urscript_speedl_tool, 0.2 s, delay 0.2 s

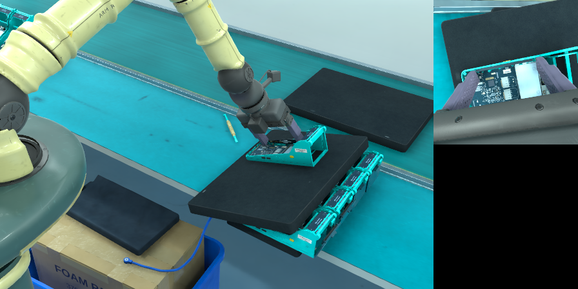R 157 753 1096, 52 84 16, 77 -38 -51, 91. Camera 836, 0 57 82, 100 0 0

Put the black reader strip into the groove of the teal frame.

speedl(in_tool([0.016, 0.003, -0.026, 0.00, -0.15, 0.04]), a=5)
rq_move(44)
